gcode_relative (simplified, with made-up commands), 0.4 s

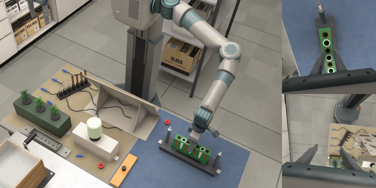R 495 -322 439, 0 0 -100, 0 100 0, 90. L 515 680 101, 0 0 -100, 100 5 0, 36. Base. Camera 1415 825 1414, -59 -31 -74, -54 84 7

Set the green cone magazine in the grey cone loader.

T2 G91 G1 X0.7 Y0.3 Z-1.6 A0.0 B0.0 C0.0 S49.8
